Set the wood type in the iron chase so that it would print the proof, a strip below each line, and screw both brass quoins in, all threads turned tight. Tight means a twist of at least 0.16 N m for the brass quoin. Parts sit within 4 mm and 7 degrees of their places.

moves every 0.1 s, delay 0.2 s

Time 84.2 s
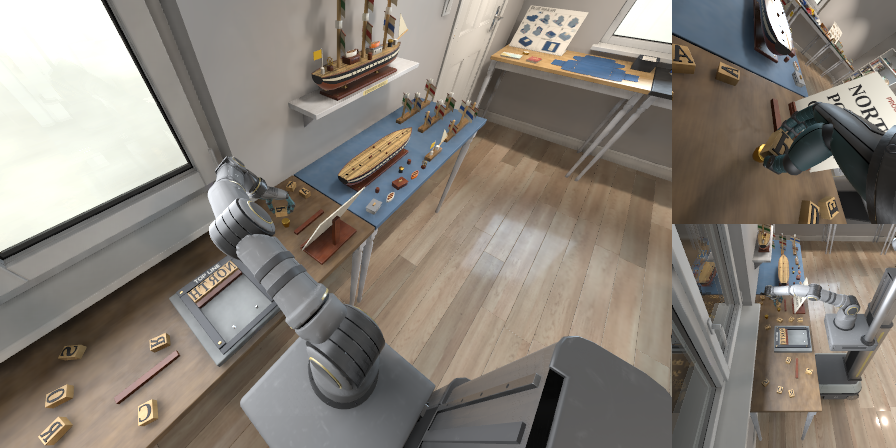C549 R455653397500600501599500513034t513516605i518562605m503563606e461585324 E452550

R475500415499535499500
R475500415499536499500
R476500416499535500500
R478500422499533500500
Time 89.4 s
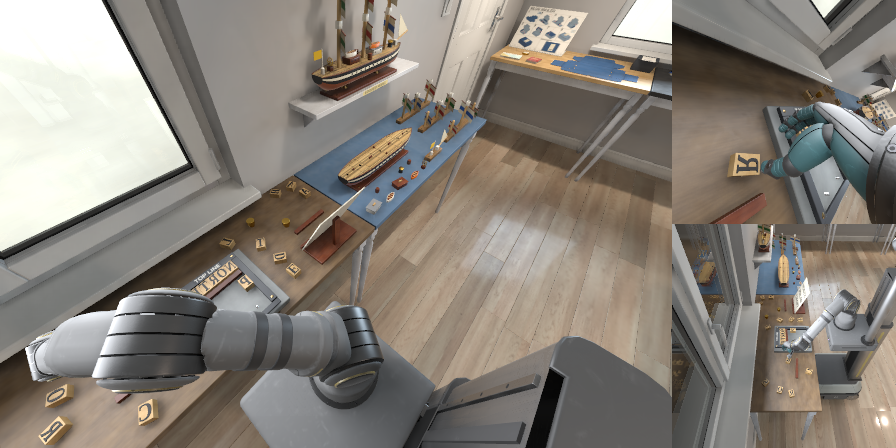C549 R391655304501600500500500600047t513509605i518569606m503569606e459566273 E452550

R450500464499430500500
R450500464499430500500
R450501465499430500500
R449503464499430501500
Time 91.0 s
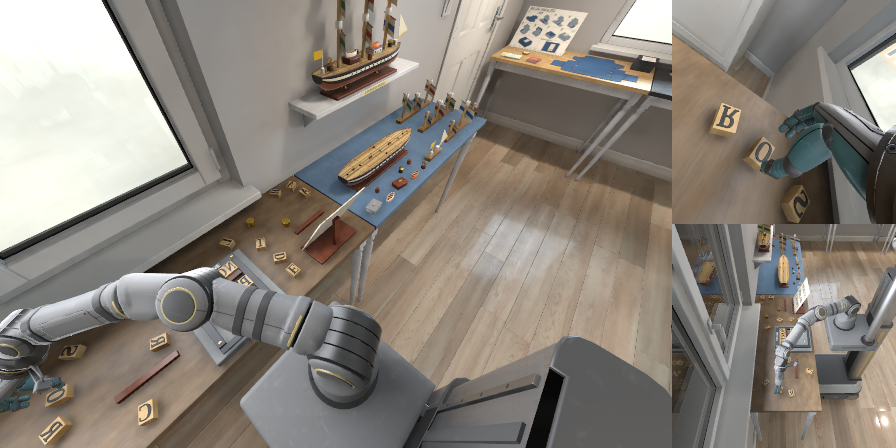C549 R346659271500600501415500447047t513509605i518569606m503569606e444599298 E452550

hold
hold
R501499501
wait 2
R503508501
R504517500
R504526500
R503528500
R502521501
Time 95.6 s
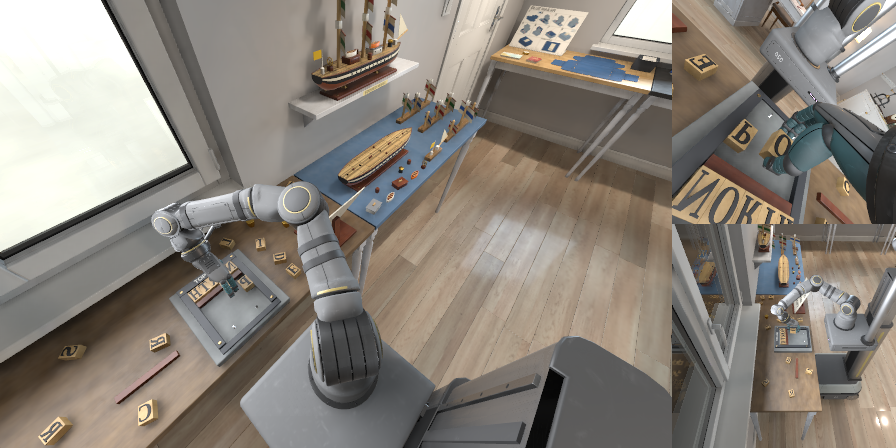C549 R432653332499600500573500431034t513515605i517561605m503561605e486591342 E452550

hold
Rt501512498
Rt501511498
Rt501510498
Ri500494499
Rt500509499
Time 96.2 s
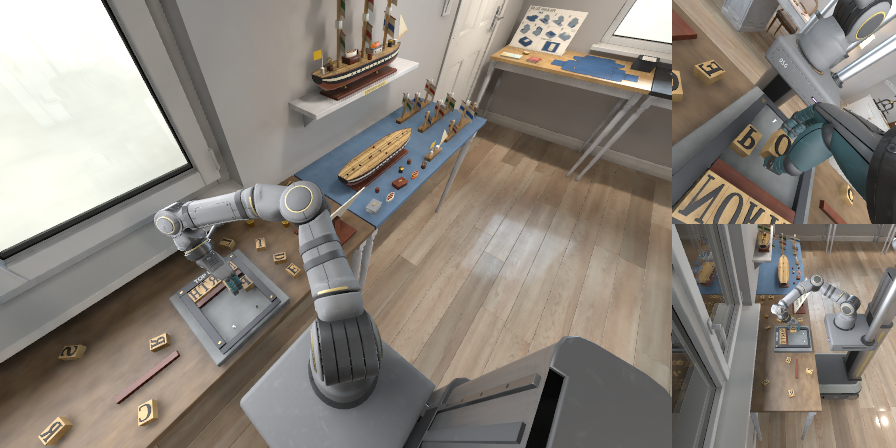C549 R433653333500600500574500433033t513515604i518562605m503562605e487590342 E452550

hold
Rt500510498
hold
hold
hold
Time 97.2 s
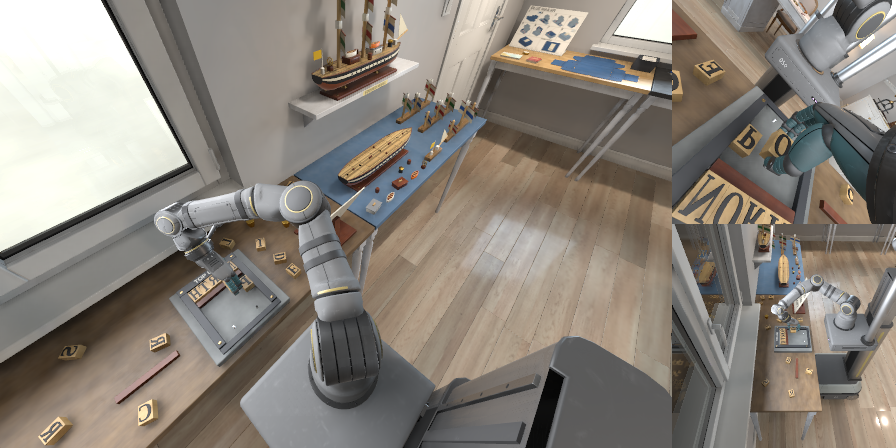C549 R433653333500600500574500433034t513515604i518561605m504562605e487590342 E452550

R500524500501498500500
R501529501
R503523502t501511498
R503515503
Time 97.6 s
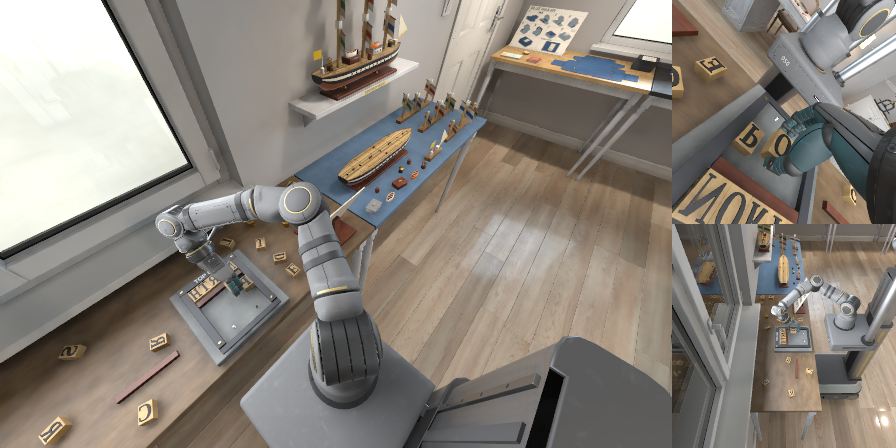C549 R433656333500600500575500434033t513515604i518561605m504562605e486592343 E452550

R503509503t501508499i499495499m500497499
Rt500503500i500498500m500499500
Rt500499500i500501500m500501500
Rt500499500m500502500
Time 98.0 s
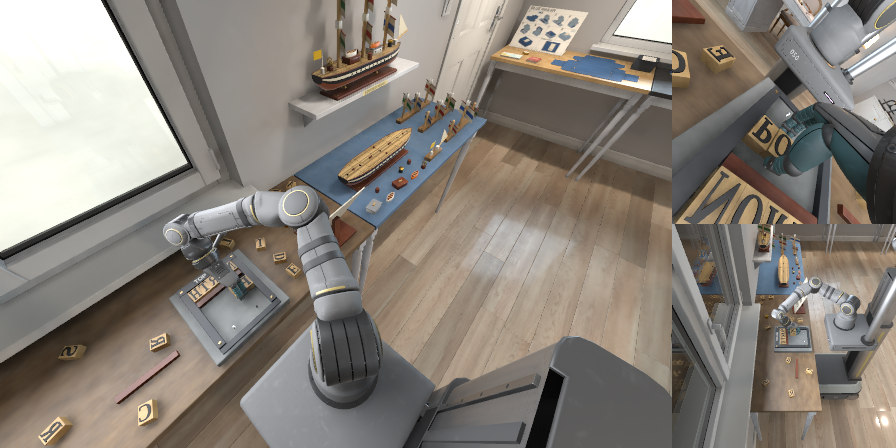C549 R433663333500600501575500434034t513515604i518561605m504562605e486594343 E452550

R501500501t500498500i500502500m500502500
Rt500498500i500503500m500503500
Rt500498500
Rt500499500i500503500m500503500
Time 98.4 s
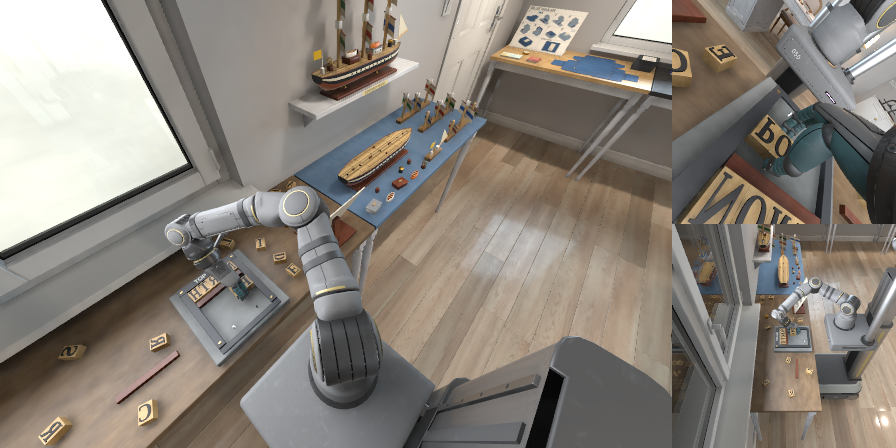C549 R434663334500600501575500434038t512513604i518563606m504564605e486594343 E452550

hold
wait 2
R500492500
R500484500499500500500e503496500
R500475500e504492499
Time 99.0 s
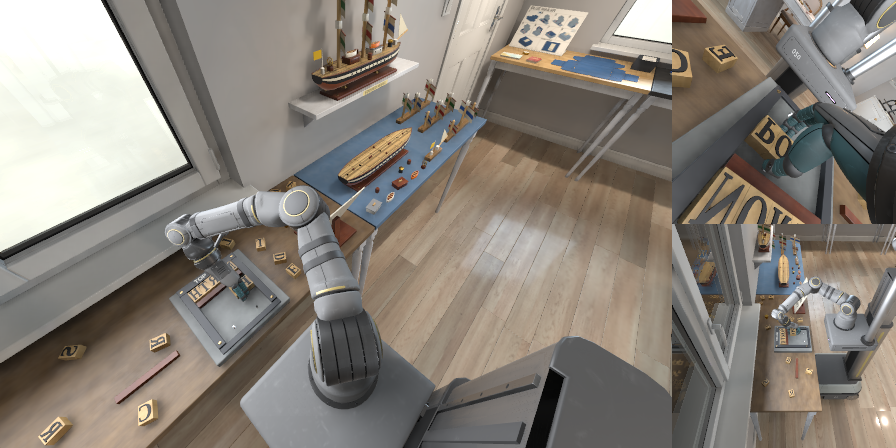C549 R434663334500600501575500434043t512512604i518567606m504567605e486594343 E452550

R500471500e504489498
R500477500e503491498
hold
hold
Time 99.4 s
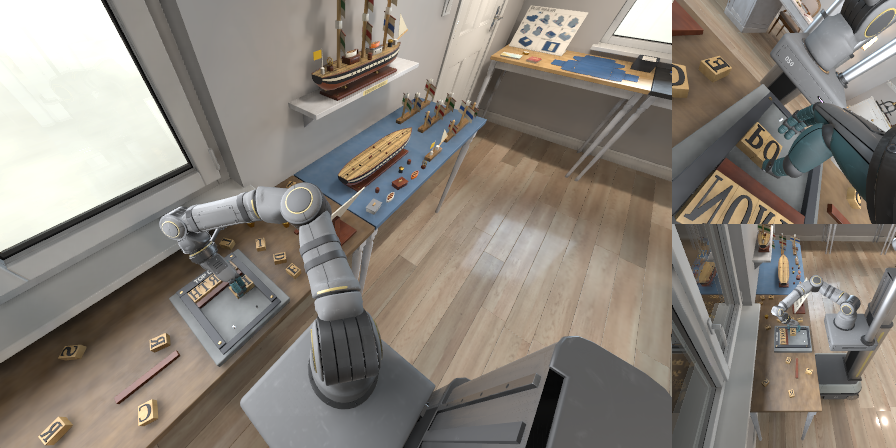C549 R433656333500600500575500434043t512512604i518567606m504567605e487592343 E452550

hold
hold
B499501500
B494506499
B486514499
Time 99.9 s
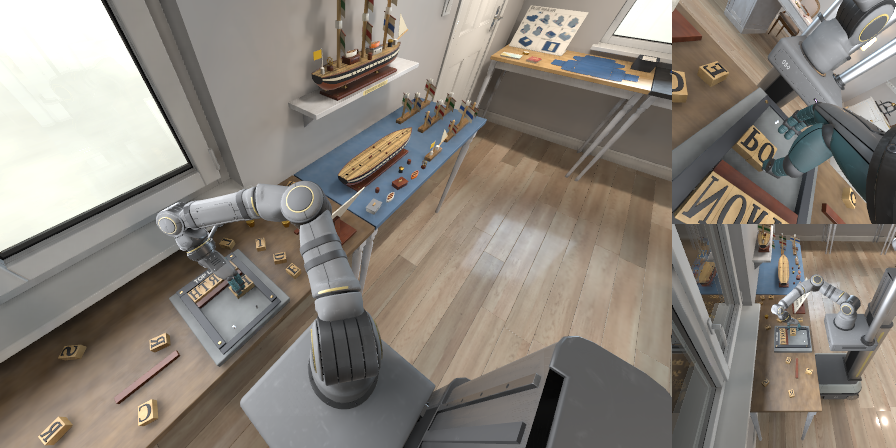C549 R433654333500600500575500434043t512512604i518567606m504567605e488591343 E452550

B482519499
B486515499
hold
hold
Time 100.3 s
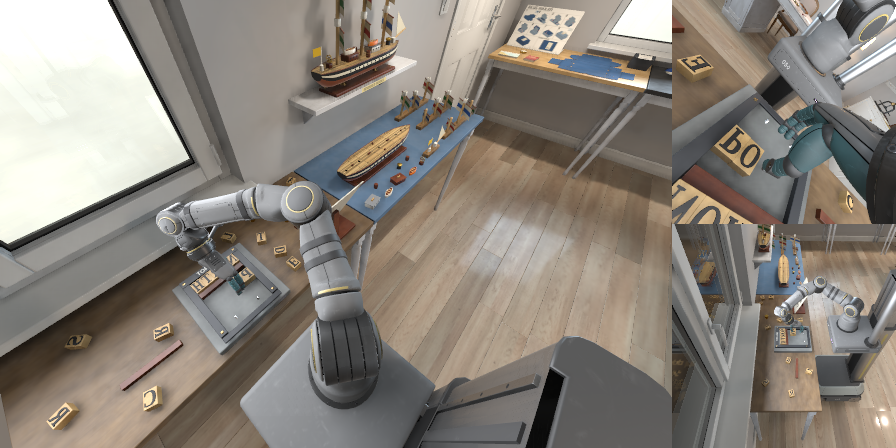C549 R433654334500600500575500434043t512512604i518567606m504567605e488591344 E452550

hold
hold
hold
R499501504500505500500t500495500i500505500m500505500
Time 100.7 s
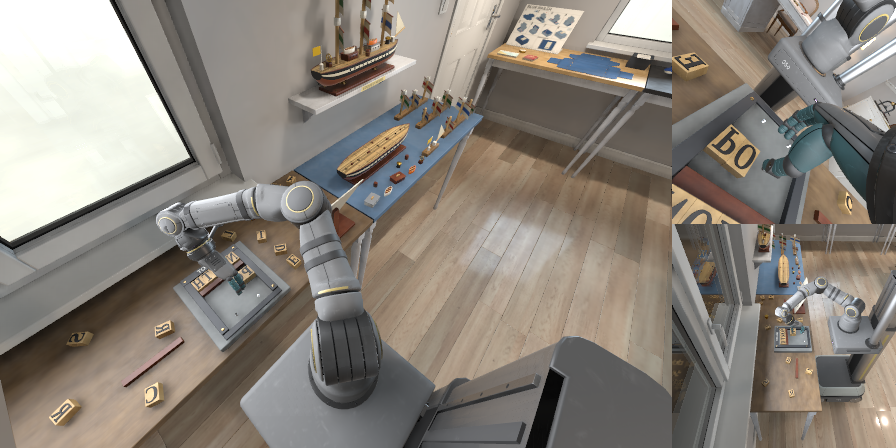C549 R434654333500600500575500434043t512512604i518567606m504567605e488591342 E452550

R497503509500513500500t500489500i500511500m500511500
R494503517500526500500t500488500i500513500m500512500
R490502526500539500500
R487500534500552500500
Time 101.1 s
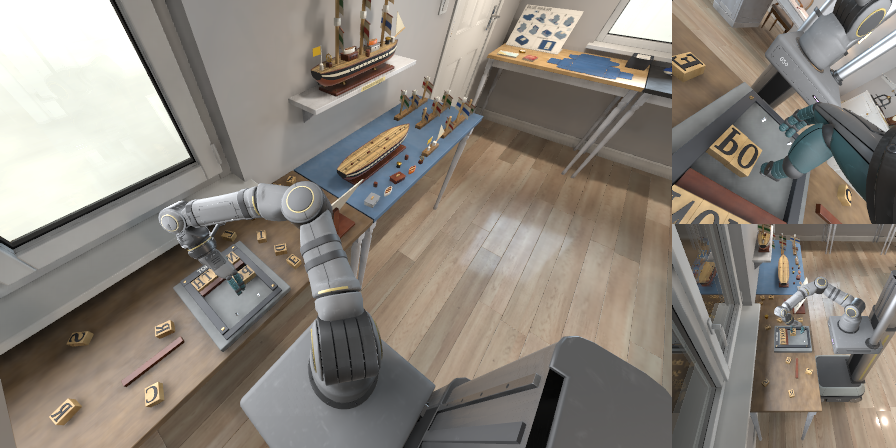C549 R433654335500600500570500429056t512505605i518574606m504574606e488591343 E452550

R484500540500560501500e519507506
R484500543501565501500e523506507
R483500544500567500500
R483499544500568500500
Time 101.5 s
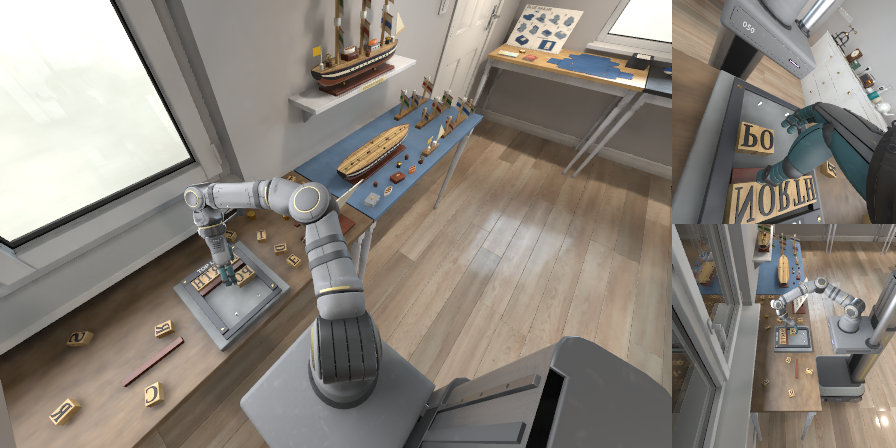C549 R428655346500600500519500402069t512499604i518580606m504580605e491593344 E452550

R483499544500568501500
R483500545500568501500
R483501544500568501500
R482504544500568501500
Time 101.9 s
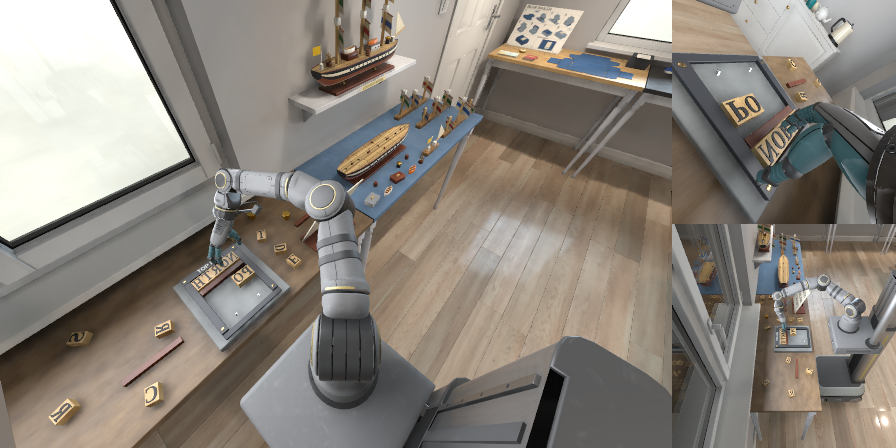C549 R423655360501600500445500416069t512499604i518580606m504580605e500593346 E452550

R482506543501567500500e505476492
R484508540501563501500e494473489
R485507535501555501500
R489505527501542501500
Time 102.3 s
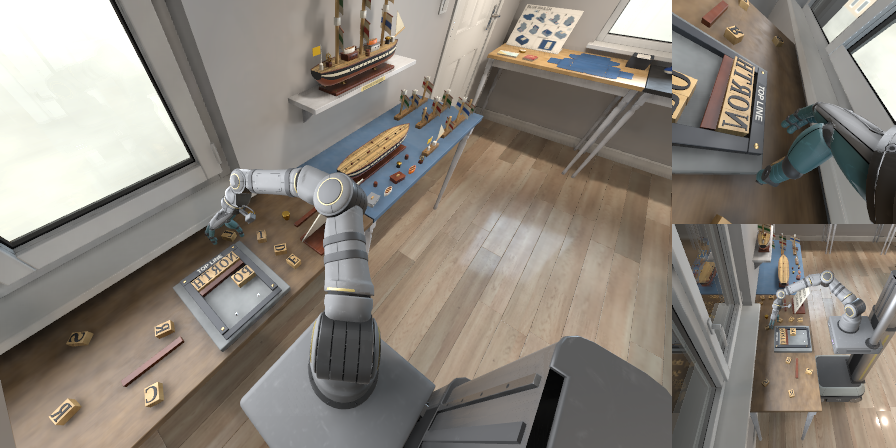C549 R417656375501600499402501479069t512499604i518580606m504580605e505587344 E452550

R492503519501529501500
R496501510501516500500
hold
R499500501501502500500
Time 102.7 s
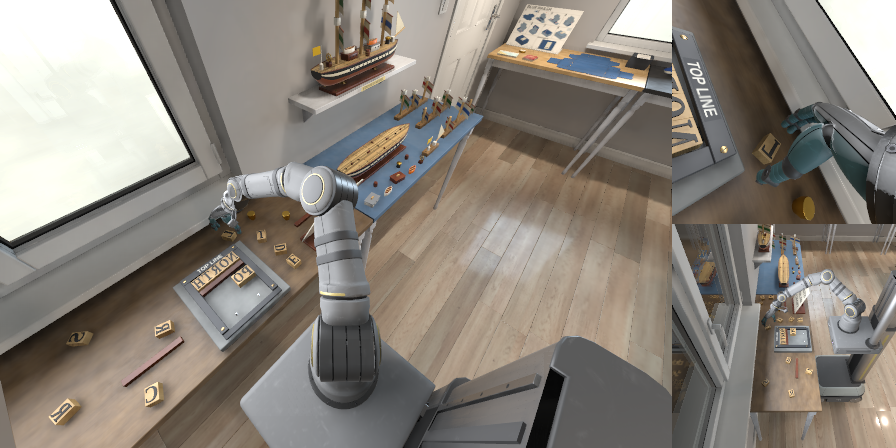C549 R414658383500600499403500523069t512499604i518580606m504580605e499579340 E452550

hold
hold
hold
hold
R500509499500499500500
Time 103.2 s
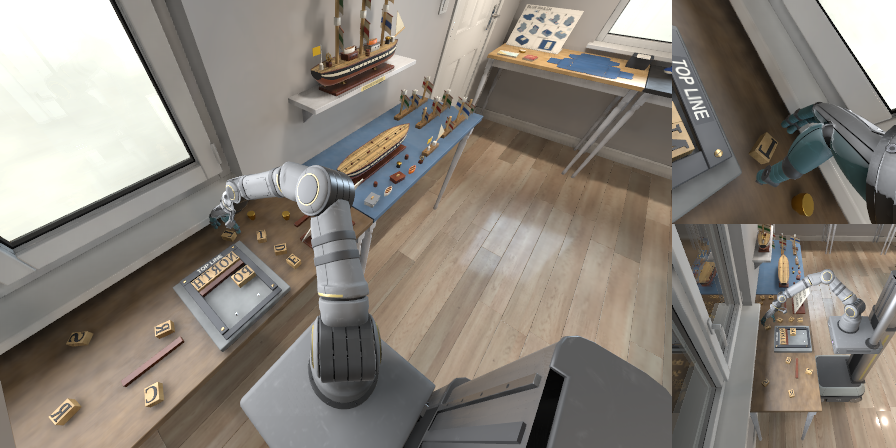C549 R413658384500600500404500529069t512499604i518580606m504580605e497578339 E452550

R500519499499498500500
R500528499
R500530499500498499500
R501522499
Rt500503500i500498500m500498500
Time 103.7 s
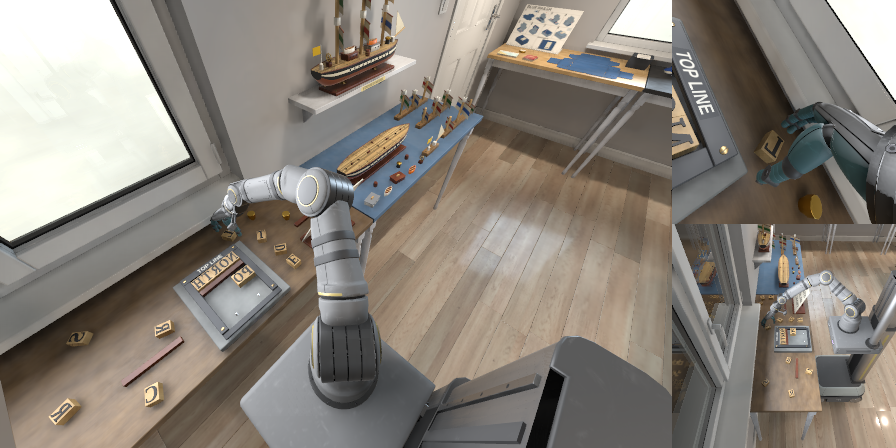C549 R413663384500600500404500528069t512499604i518580606m504580605e497580341 E452550

R500503500500500500500t500509500i500493500m500492500
Rt500512500i500489500m500488500
Rt500512500i500489500m500488500
Rt500511500i500489500m500488500
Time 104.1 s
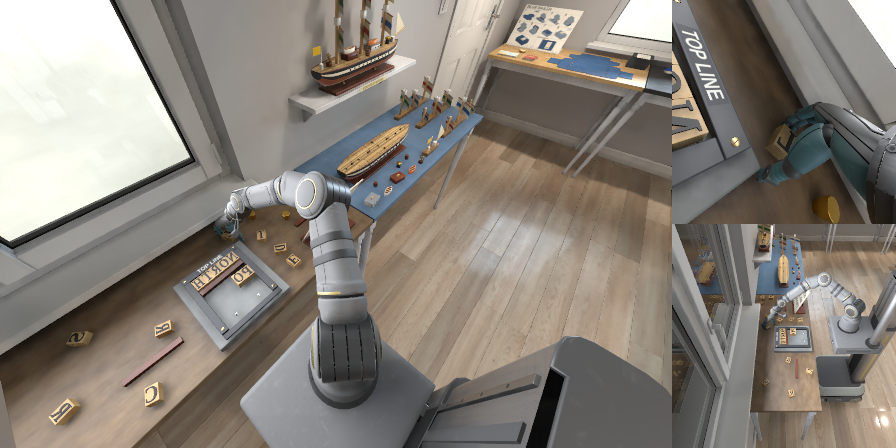C549 R413668384501600500404501527063t512502604i518578606m504577605e496583342 E452550

Rt500504500i500494500m500495500
Rt500503500i500495500m500495500
Rt500503500i500496500
Rt501500500i500498500m500499500
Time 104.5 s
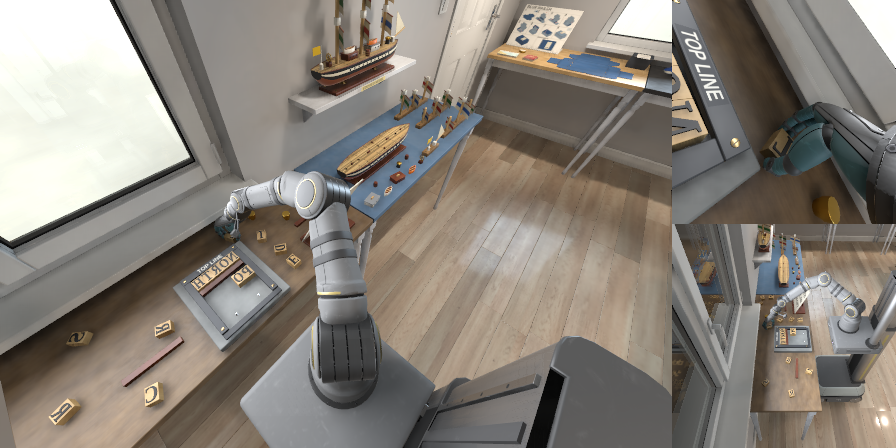C549 R413668384500600500404501527037t512514605i518565606m504563606e496583342 E452550

Rt501512498i500491498m500496499
Rt502523494i499485496m500493497
Rt502524494i499485496m500492497
Rt502521495m500492498
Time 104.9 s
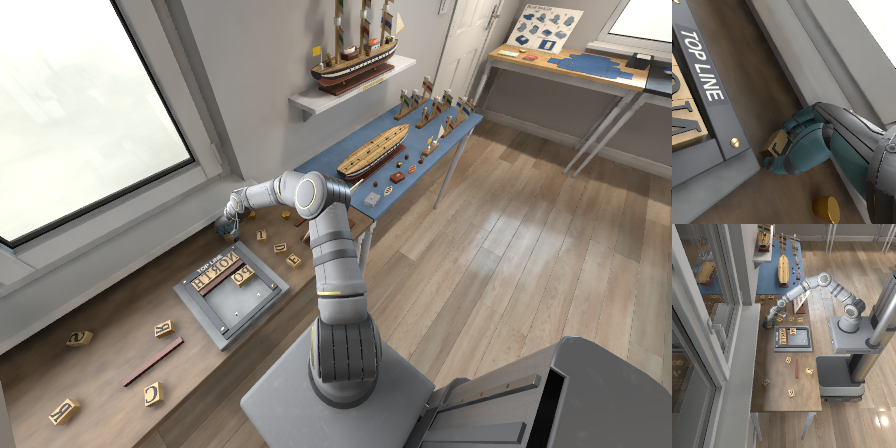C549 R413668384500600500404501527034t513515604i518562605m504562605e496583342 E452550

Rt501518496i500488497m500493498
Rt501515497i500490498m500494499
Rt501512498i500492499m500496499
Rt501510498i500493499
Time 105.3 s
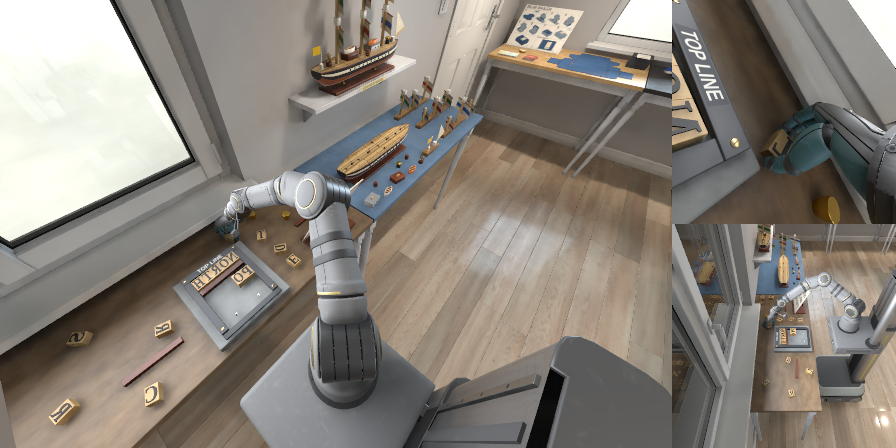C549 R413668384500600500404501527033t512516604i518561605m504561605e496583342 E452550

Rt501508499i500494499m500497499
Rt500507499i500495499
Rt500507499
hold
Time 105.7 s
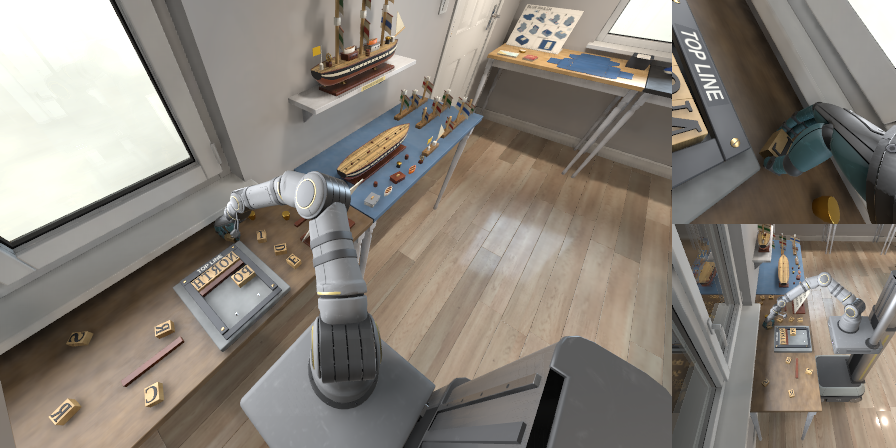C549 R413668384500600500404501527034t513515604i518562605m504561605e496583342 E452550

Rt501508499
R501498500t501510498i500495499
R501491500i500494499
R501481499
R501471494500502500500t501511498i499493498m500496499
R503464487500504500500t501513498i499492498
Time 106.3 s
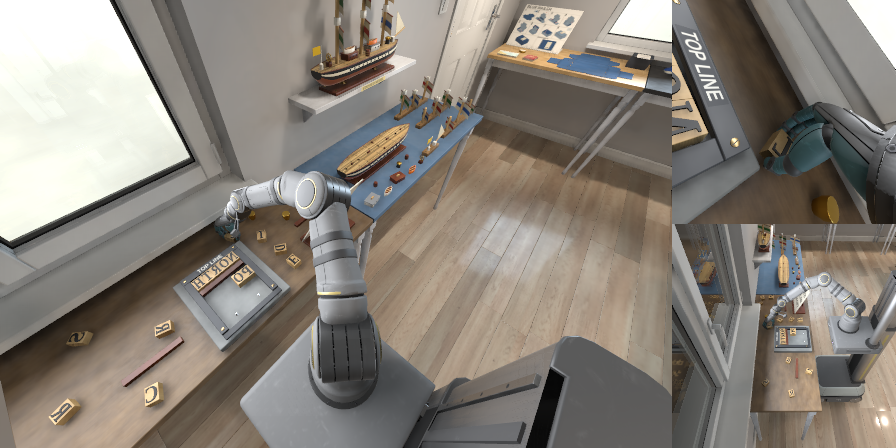C549 R413668384500600500404501527034t512515604i518562605m504561605e496583342 E452550

R507465472500507500500m500495499
R511471458500511500500t501514498i500491499
R515482443500515500500
R518492434499517500500
